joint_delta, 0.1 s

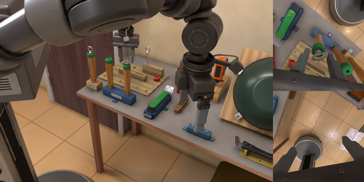R joints 126 35 -127 97 -72 27 147, 543 -326 369, 0 0 -100, 0 -100 0, 110. L joints 111 32 -123 123 -62 3 -111, 441 237 233, 0 0 -100, -95 31 0, 43. Torso joints 765. Base. Camera 337 -793 771, 12 81 -57, 99 -14 0

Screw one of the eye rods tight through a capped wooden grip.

L499501504504496496778500 B500500500
